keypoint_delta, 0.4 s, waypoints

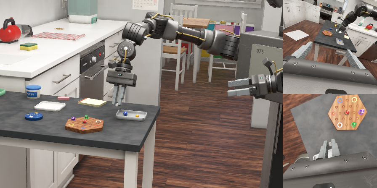R -70 523 1776, -14 92 -37, -95 -1 31, 12. L 338 405 1616, -96 22 19, 18 -4 98, 110. Camera 1426, 1 26 96, 100 -5 0

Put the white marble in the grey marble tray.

R537508538510504512517505504 L500500500500500500500500500
